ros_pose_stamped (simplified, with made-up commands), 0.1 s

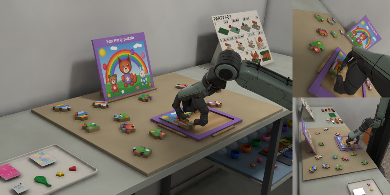R 447 -40 36, -7 -16 -98, 87 -50 2, 20, tips 22 29 129, 23 82 131, 8 54 76, -13 52 67. Base. Camera 302 1242 585, 21 -91 -35, -97 -25 6
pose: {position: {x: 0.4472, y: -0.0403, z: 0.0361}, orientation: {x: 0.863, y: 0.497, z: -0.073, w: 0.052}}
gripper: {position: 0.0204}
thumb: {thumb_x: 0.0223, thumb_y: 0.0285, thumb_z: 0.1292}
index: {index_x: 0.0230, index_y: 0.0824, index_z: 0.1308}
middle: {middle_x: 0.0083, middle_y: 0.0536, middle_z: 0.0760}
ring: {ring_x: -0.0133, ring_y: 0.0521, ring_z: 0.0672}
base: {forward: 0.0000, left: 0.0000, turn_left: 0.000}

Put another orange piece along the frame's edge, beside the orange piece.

pose: {position: {x: 0.4473, y: -0.0403, z: 0.0342}, orientation: {x: 0.863, y: 0.498, z: -0.072, w: 0.052}}
gripper: {position: 0.0055}
thumb: {thumb_x: 0.0234, thumb_y: 0.0392, thumb_z: 0.1248}
index: {index_x: 0.0248, index_y: 0.0705, index_z: 0.1262}
middle: {middle_x: 0.0083, middle_y: 0.0536, middle_z: 0.0759}
ring: {ring_x: -0.0133, ring_y: 0.0522, ring_z: 0.0672}
base: {forward: -0.0002, left: 0.0000, turn_left: 0.000}
